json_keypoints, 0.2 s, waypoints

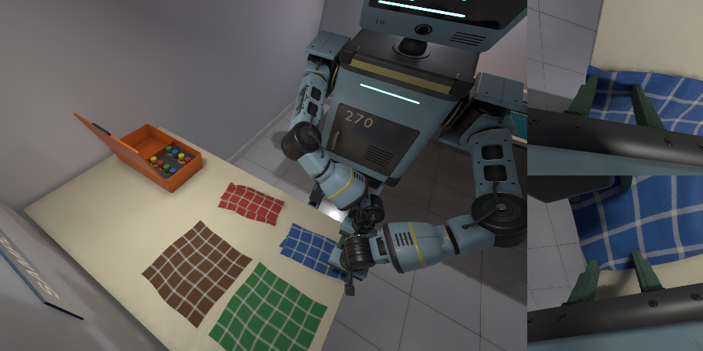R 338 115 17, 21 1 -98, 10 -100 1, 47. L 432 122 15, -13 -2 -99, 9 -100 0, 48. Base. Camera 855 31 831, -58 -33 -74, -54 84 6
{"right": {"points": [312.4, 113.1, 133.8, 334.3, 147.7, 16.2, 340.9, 81.3, 16.8]}, "left": {"points": [448.1, 123.5, 134.0, 435.3, 87.7, 15.2, 429.4, 155.3, 14.9]}, "base": [0.0, 0.0, 0.000]}

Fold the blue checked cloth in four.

{"right": {"points": [313.3, 112.8, 130.8, 335.7, 142.3, 13.2, 341.3, 85.8, 13.8]}, "left": {"points": [447.0, 125.1, 130.0, 433.5, 94.4, 11.2, 428.5, 152.1, 11.0]}}
